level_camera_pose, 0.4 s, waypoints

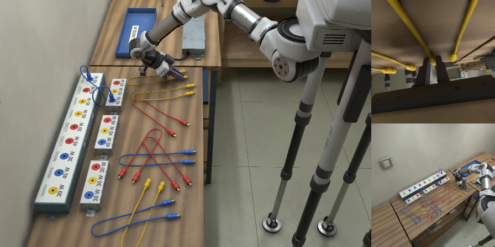R -25 969 1302, 72 68 13, -18 0 98, 14. Base. Camera 1804, -1 69 73, 100 1 0
R494742576572568513482500598014 B500500500

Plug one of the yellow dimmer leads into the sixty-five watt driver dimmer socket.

R491734574570571510483503598000
